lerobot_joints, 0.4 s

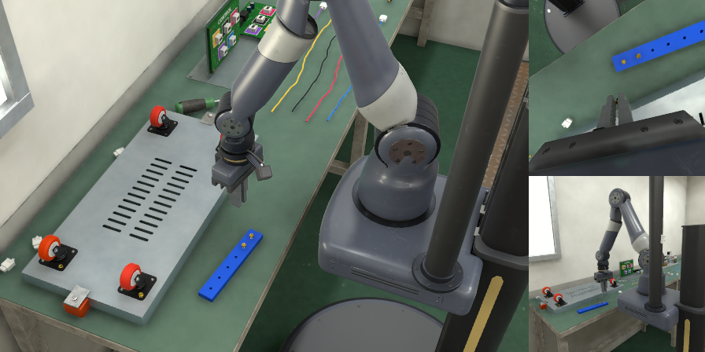R joints -16 34 118 1 28 27, 359 87 43, 0 1 -100, 21 98 1, 8. Torso joints 582. Base. Camera -57 944 1049, 27 -66 -70, -92 -39 0
{"j1.pos": -15.9, "j2.pos": 33.8, "j3.pos": 117.9, "j4.pos": 0.8, "j5.pos": 28.2, "j6.pos": 27.2, "grip.pos": 7, "t1.pos": 582.2, "forward.pos": 0.0, "left.pos": 0.0, "turn_left.pos": 0.0}

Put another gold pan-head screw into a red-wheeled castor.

{"j1.pos": 0.7, "j2.pos": 36.0, "j3.pos": 113.5, "j4.pos": -0.1, "j5.pos": 30.4, "j6.pos": 11.3, "grip.pos": 0, "t1.pos": 582.3, "forward.pos": 0.0, "left.pos": 0.0, "turn_left.pos": 0.0}
